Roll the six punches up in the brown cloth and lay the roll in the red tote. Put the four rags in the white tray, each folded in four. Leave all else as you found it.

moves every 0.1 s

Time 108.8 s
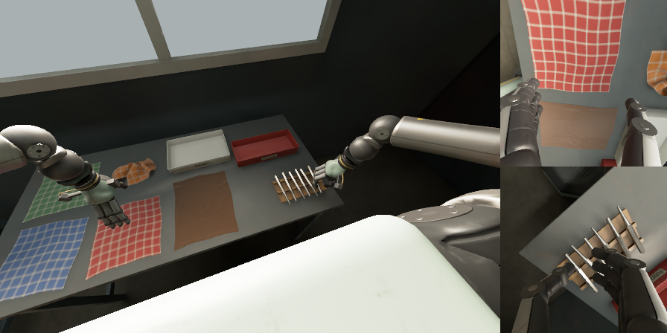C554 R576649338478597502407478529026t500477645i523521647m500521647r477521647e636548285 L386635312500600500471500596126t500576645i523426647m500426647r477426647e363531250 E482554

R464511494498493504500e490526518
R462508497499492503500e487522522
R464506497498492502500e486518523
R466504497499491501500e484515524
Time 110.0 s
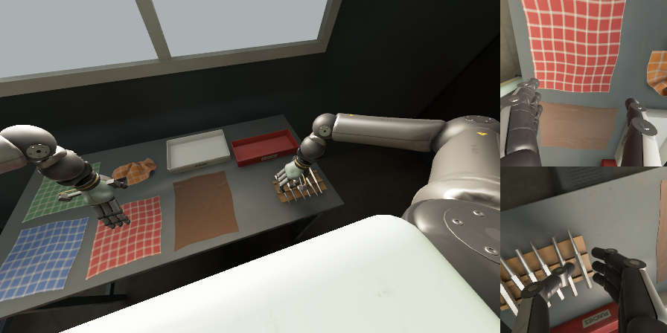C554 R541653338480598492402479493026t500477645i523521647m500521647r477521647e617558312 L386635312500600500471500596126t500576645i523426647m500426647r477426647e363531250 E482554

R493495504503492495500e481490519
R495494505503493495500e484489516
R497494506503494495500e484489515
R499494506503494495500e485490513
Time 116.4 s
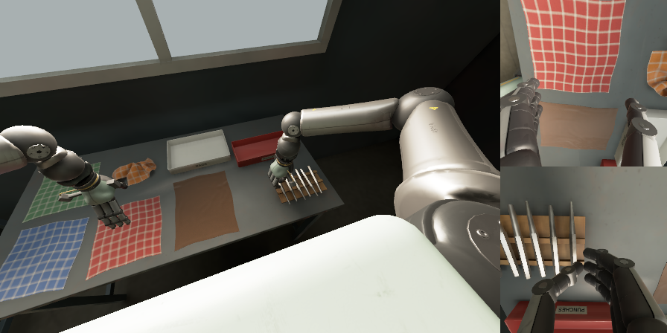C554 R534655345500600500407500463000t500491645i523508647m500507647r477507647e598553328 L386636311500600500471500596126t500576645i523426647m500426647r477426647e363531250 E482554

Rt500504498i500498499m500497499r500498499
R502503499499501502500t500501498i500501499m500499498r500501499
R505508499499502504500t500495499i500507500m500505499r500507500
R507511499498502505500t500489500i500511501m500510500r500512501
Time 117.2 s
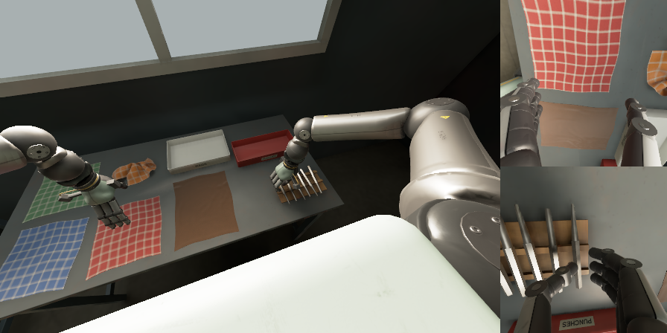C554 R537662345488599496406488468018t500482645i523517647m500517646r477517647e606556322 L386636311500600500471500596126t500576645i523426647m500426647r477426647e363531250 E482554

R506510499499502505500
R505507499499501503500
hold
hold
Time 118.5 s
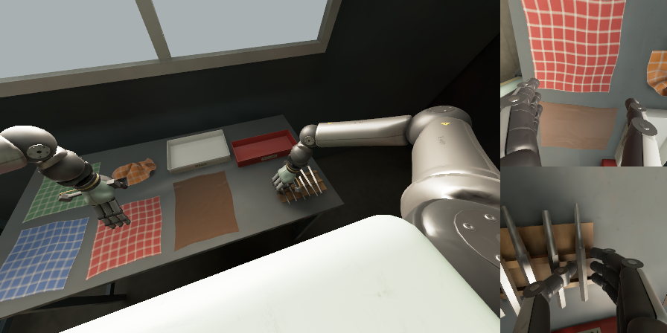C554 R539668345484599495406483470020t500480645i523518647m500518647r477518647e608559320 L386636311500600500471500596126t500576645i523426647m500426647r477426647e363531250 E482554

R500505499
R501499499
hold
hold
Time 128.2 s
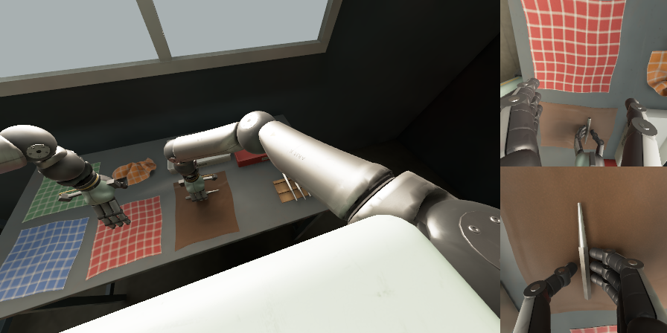C554 R444671340499600501526501403019t500481645i523518646m500518646r477518646e507563323 L387636311500600500471500596126t500576645i523426647m500426647r477426647e364531250 E482554

Ri500499500
hold
hold
hold
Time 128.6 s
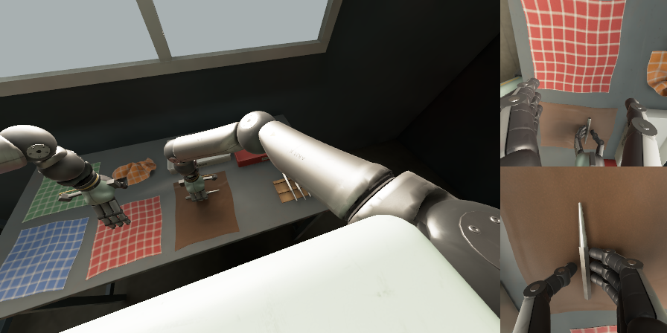C554 R444671340499600501526501403019t500481645i523517646m500518646r477518646e507563323 L387636311500600500471500596126t500576645i523426647m500426647r477426647e364531250 E482554

hold
hold
R501490499
R502480499
R504474500
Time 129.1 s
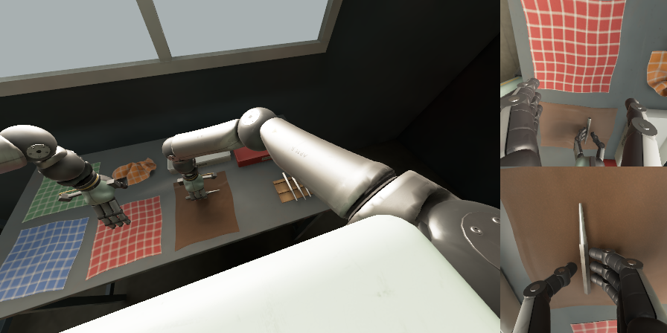C554 R444667340499600501526501403019t500481645i523517646m500518646r477518646e508560324 L387636311500600500471500596126t500576645i523426647m500426647r477426647e364531250 E482554

R509474501499502500500
R522481503498506500500
R537490505498511501500
R547495507498514501500
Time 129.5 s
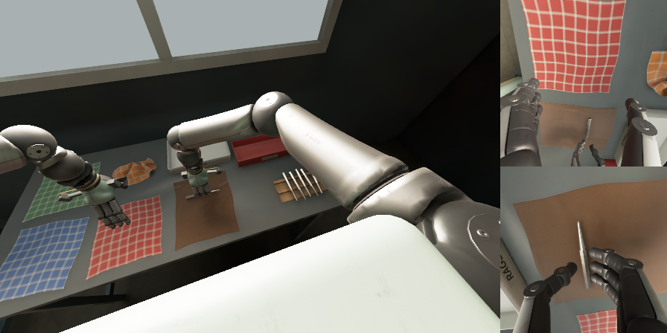C554 R453660341499600499517500402019t500481645i523517646m500518646r477518646e520555331 L387636312500600500471500596126t500576645i523426647m500426647r477426647e364531250 E482554

R551496508497515501500
R552496508497516501500
R550496507497516501500
R551496507497516501500e550497509
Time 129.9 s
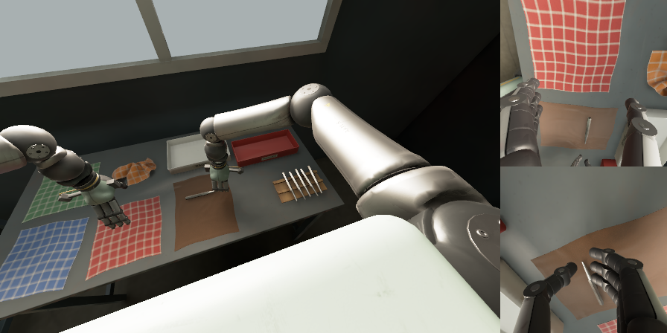C554 R473658344496600496494496400019t500481645i523517646m500518646r477518646e542555338 L387636311500600500471500596126t500576645i523426647m500426647r477426647e363531249 E482554

R552496508498517501500
R552496508498517501500
R552496508497517501500
R552496508497517501500
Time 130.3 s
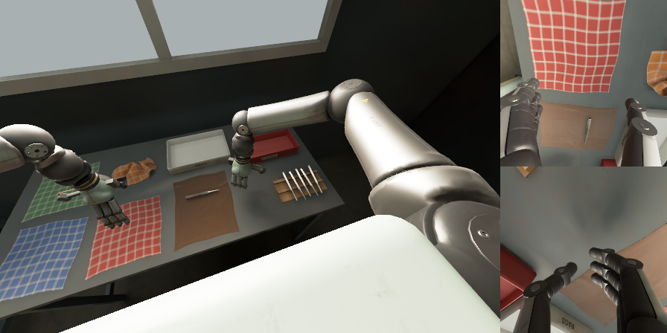C554 R495656348494600494469493405019t500481645i523517646m500518646r477518646e566553338 L387635311500600500471500596126t500576645i523426647m500426647r477426647e363530249 E482554

R552496508497518501500
R550496507497517501500e545497489
R552496508497517501500e547495485
R551496508498517501500e544496483
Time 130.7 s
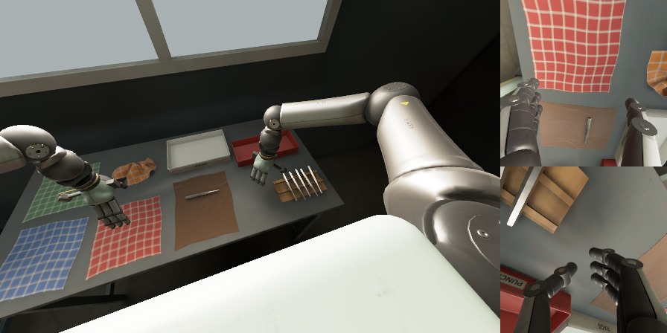C554 R517655351490599492446488417019t500481645i523517646m500518646r477518646e587553333 L386636311500600500471500596126t500576645i523426647m500426647r477426647e363531250 E482554

R552497508498517501500e542497481
R552496508498517501500
R552496508497517501500
R551496507497517501500
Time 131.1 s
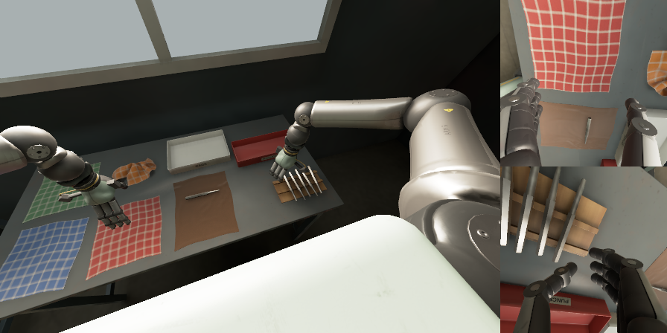C554 R539654354486599492427484434019t500481645i523517646m500518646r477518646e605552323 L386636311500600500471500596126t500576645i523426647m500426647r477426647e363531250 E482554

R551496507498517501500
R550496507498516501500
R551497507498516501500
R551498507498516501500
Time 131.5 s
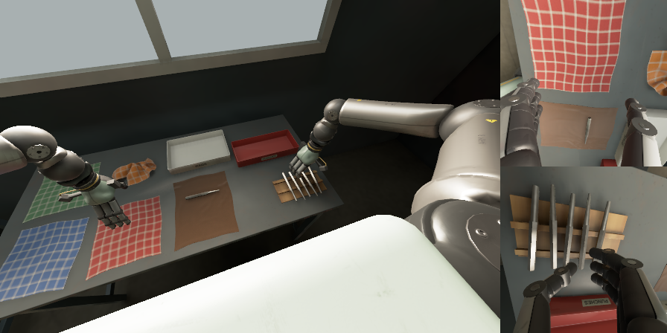C554 R561653358482598493413481455019t500481645i523517646m500518646r477518646e618551312 L386636311500600500471500596126t500576645i523426647m500426647r477426647e363531250 E482554

R548502506498515500500
R541513504498515500500
R532523501498514499500
R521523498498510499500e499504501
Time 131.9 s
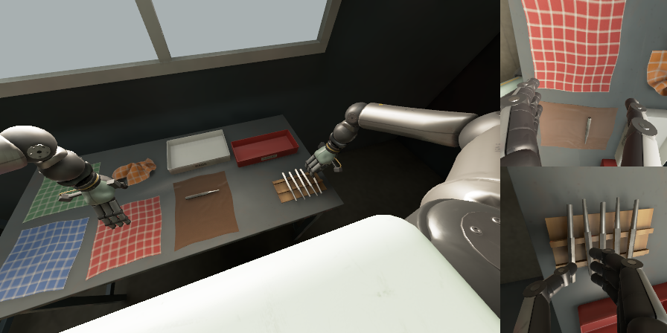C554 R577657360480598493406479473019t500481645i523517646m500518646r477518646e623552306 L386636312500600500471500596126t500576645i523426647m500426647r477426647e362531250 E482554

R512517498499507499500
R505507499
R502502498500501500500
R500499499
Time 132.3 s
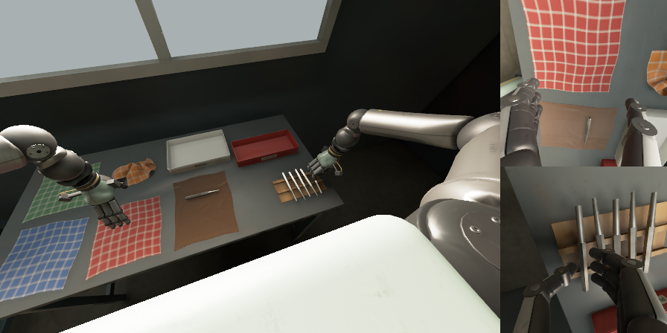C554 R582663359480598493404479482019t500481645i523517646m500518646r477518646e623553306 L386636312500600500471500596126t500576645i523426647m500426647r477426647e363531250 E482554

hold
hold
R499501498
R499504498
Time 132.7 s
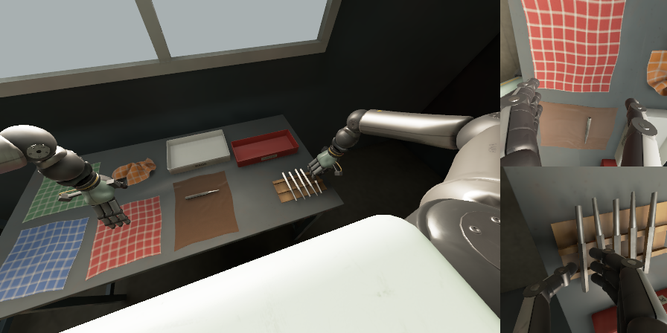C554 R582663359480598493404479482019t500481645i523517646m500518646r477518646e623553306 L386636312500600500471500596126t500576645i523426647m500426647r477426647e363531250 E482554

R499505497
R499504498500501500500
R499504498
R499504498
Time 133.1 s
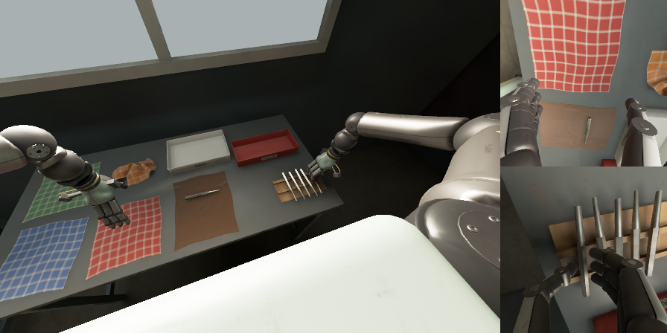C554 R582665359480598493404479483019t500481645i523517646m500518646r477518646e622554307 L386636312500600500471500596126t500576645i523426647m500426647r477426647e363531250 E482554

R499504498501500500500
R500504498
R500504499
R500504499
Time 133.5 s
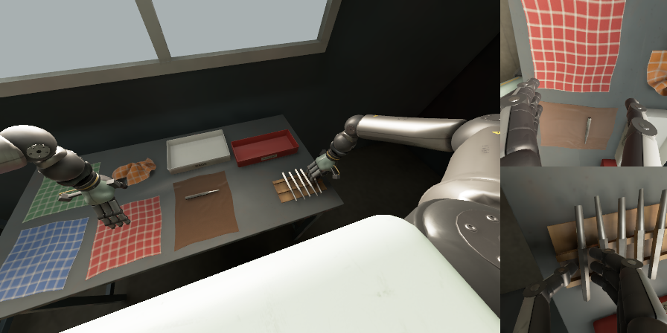C554 R581668359480598494404479483019t500481645i523517646m500518646r477518646e622554307 L386636312500600500471500596126t500576645i523426647m500426647r477426647e363531250 E482554

R500503499
R500503499
hold
hold
R500499499
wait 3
Ri500501500
hold
Rt500503500i500497500m500497500r500497500
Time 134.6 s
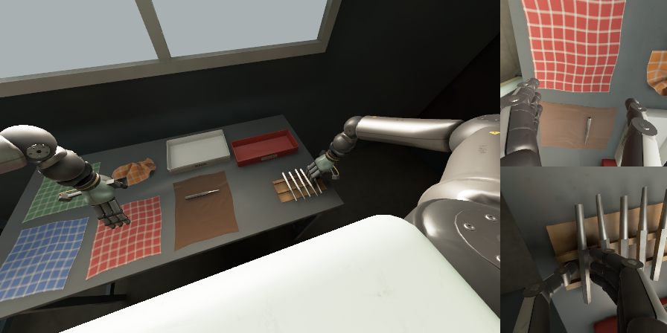C554 R581669359480598494404479483019t500481645i523518646m500518646r477518646e622555307 L386636312500600500471500596126t500576645i523426647m500426647r477426647e363531250 E482554

Rt500505500i500496500m500496500r500496500
Rm500496500r500496500
Rt500505500i500495500m500496500r500496500
Rt500499500i500495500m500500501r500498500
Rt500499500i500495500m500501500r500501500
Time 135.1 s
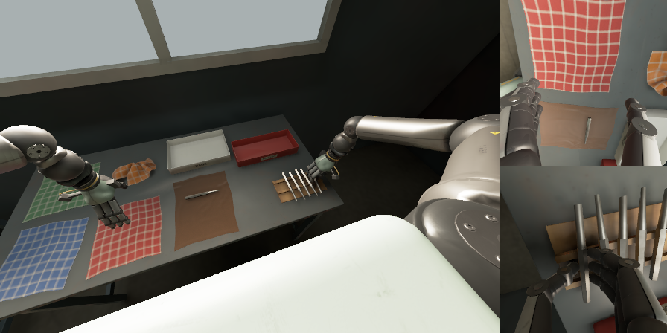C554 R581669359480598494404479483013t500484645i523515647m500515647r477514647e622555307 L386636312500600500471500596126t500576645i523426647m500426647r477426647e363531250 E482554

Ri500494500r500501500
Ri500496500
Rt500507497i500496498m500496499r500496499
Rt500513495i500493497m500492498r500493498
Rt500517493i500490496m500490497r500491497
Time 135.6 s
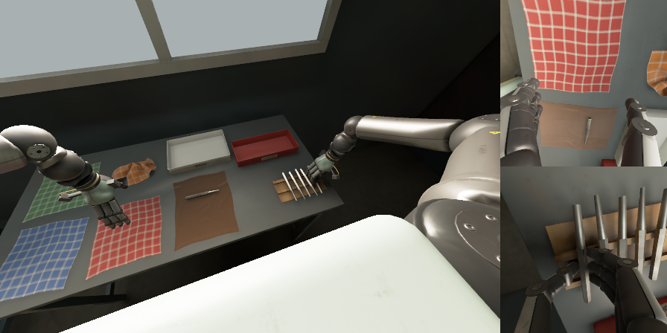C554 R581669359480598494404479483011t500485644i523513647m500514646r477514647e622555307 L386636312500600500471500596126t500576645i523426647m500426647r477426647e363531250 E482554

Rr500491497
Ri500490496
Rt500513495m500491497r500491497
hold
Rt500512495
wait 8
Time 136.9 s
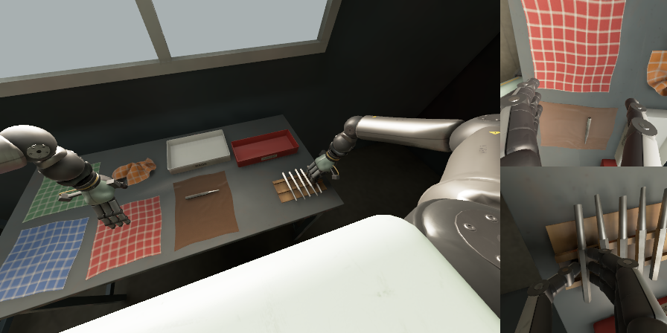C554 R581669359480598494404479483008t500487644i523513647m500513647r477514647e622555307 L386636312500600500471500596126t500576645i523426647m500426647r477426647e363531250 E482554

R501496498
R501491498
R499487499
R497486500
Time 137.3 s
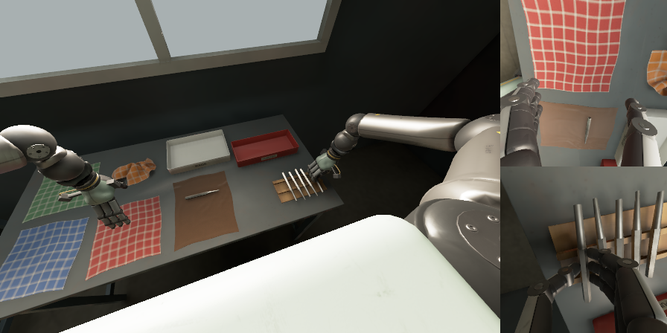C554 R581665358480598494404479483008t500487644i523513647m500513647r477514647e623554306 L386636311499600500471500596126t500576645i523426647m500426647r477426647e362531250 E482554

R494481500
R490477499m500490496r500490496
R481477497501497499500
R471481495502493498500
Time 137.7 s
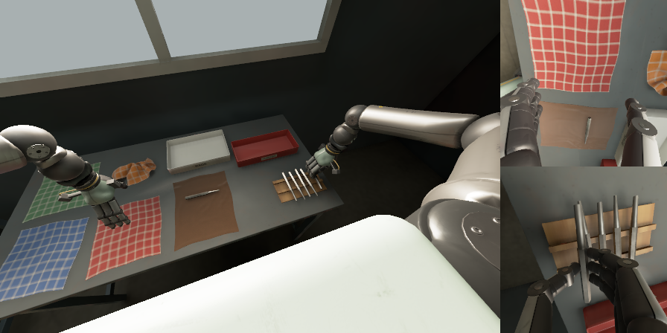C554 R575657358481598495404481480008t500487644i523513647m500513647r477513647e624552305 L386636312499600500471500596126t500576645i523426647m500426647r477426647e362531250 E482554

R461489492504489498500
R454496490506486498500
R451499488506484497500
R452499488506484497500e478499523
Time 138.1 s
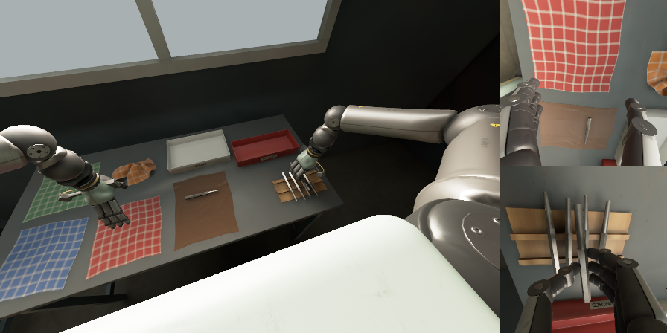C554 R556655355486599499410487459008t500487644i523513647m500513647r477513647e619552311 L386636312499600500471500596126t500576645i523426647m500426647r477426647e363531250 E482554

R453499489506485497500e475499524
R453498489507484497500
R456499488507484497500
R456499489506484497500
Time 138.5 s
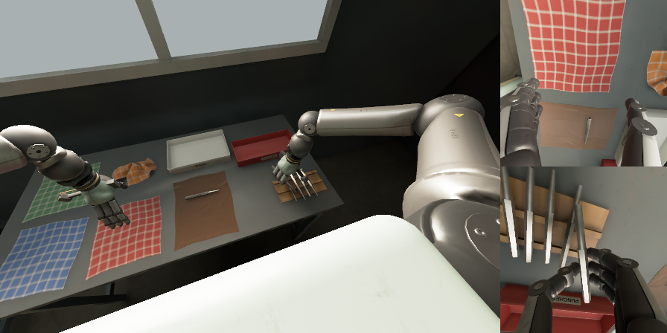C554 R539655351490599505420495440008t500487644i523513647m500513647r477513647e608553321 L386636311500600500471500596126t500576645i523426647m500426647r477426647e363531250 E482554

R456499489506485497500
R455499489507484497500
R456499489507484497500e458502521
R456499489506484497500e455500520
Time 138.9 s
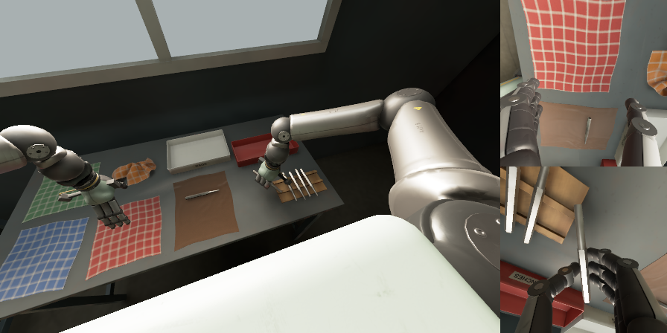C554 R518656347493599514439507421008t500487644i523513647m500513647r477513647e592554330 L386636311500600500471500596126t500576645i523426647m500426647r477426647e363531250 E482554

R457499489506484497500t500511495m500490495
R457499489507484497500
R456499489507484497500
R457499489506485497500
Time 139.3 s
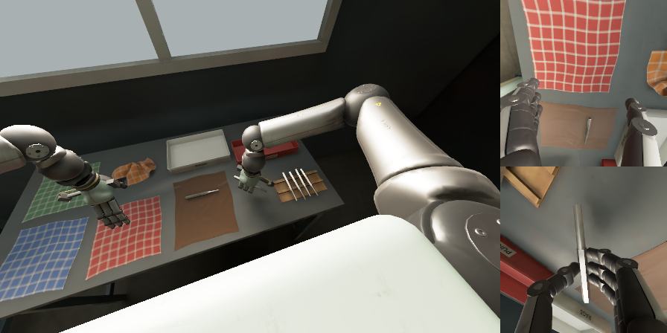C554 R499655343494597522460517410008t500486644i523512647m500512646r477513646e572555337 L386635311500600500471500596126t500576645i523426647m500426647r477426647e363531250 E482554

R457499489506485497500
R456499489507484497500e448500502
R455500489507484497500e448500499
R454499489507484497500e449500496
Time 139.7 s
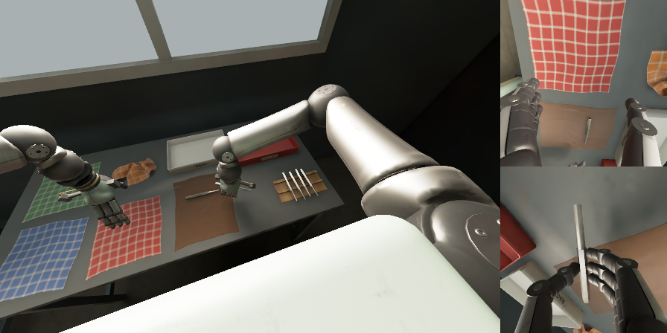C554 R479656339493595529483528405008t500486644i523512647m500512646r477512646e551556338 L387636311500600500471500596126t500576645i523426647m500426647r477426647e363531250 E482554

R455499488507484497500e451500493
R454500488507484497500
R454504489506484497500
R455510490506485497500
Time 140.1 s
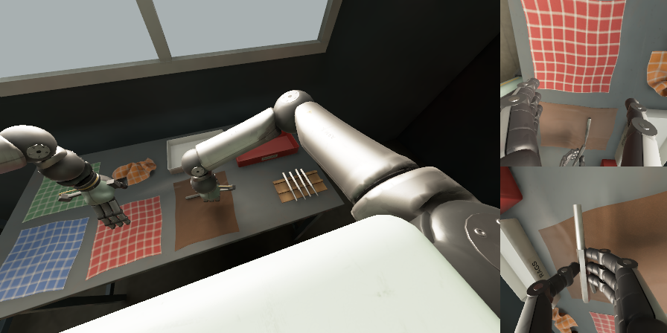C554 R459658335490593536507537407008t500486644i523512647m500512646r477512646e529557334 L387636311500600500471500596126t500576645i523426647m500426647r477426647e363531250 E482554

R462517493506487498500
R468522494505489498500
R478519497504492498500
R486514497503495499500
